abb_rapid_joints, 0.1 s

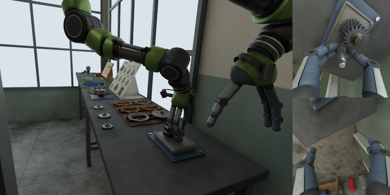R joints -8 49 28 6 -116 8, 637 -135 188, 0 0 -100, 100 0 0, 126, tips 0 -75 146, 12 74 147, -12 74 147. L joints -26 16 64 -41 -70 -98, 554 64 78, 0 0 -100, 71 71 0, 22, tips 0 21 143, 12 -17 145, -12 -19 146. Torso joints 808. Base. Camera 387 -473 319, 8 97 -24, 100 -7 6
T_ROB_R: MoveAbsJ [-7.8,48.7,27.6,5.6,-115.9,8.5], vmax, fine, tool0;
T_ROB_R: g_MoveTo 126.1;
T_ROB_R: Set_thumb [0.0,-74.8,145.6];
T_ROB_R: Set_index [11.5,73.6,146.7];
T_ROB_R: Set_middle [-11.5,73.6,146.7];
T_ROB_L: MoveAbsJ [-26.3,15.7,64.2,-40.5,-70.2,-97.8], vmax, fine, tool0;
T_ROB_L: g_MoveTo 22.2;
T_ROB_L: Set_thumb [0.0,21.2,143.4];
T_ROB_L: Set_index [11.5,-16.7,145.1];
T_ROB_L: Set_middle [-11.5,-19.5,145.7];
Set_torso [808.2];
Set_base [0.0,0.0,0.0];

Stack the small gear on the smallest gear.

T_ROB_R: MoveAbsJ [-7.9,48.6,27.8,5.6,-116.0,8.5], vmax, fine, tool0;
T_ROB_L: MoveAbsJ [-26.3,14.5,71.3,-39.3,-74.8,-101.6], vmax, fine, tool0;
T_ROB_L: g_MoveTo 55.0;
T_ROB_L: Set_thumb [0.0,38.2,145.4];
T_ROB_L: Set_index [11.5,-37.7,146.1];
T_ROB_L: Set_middle [-11.5,-36.4,146.7];
Set_base [0.1,0.0,0.0];
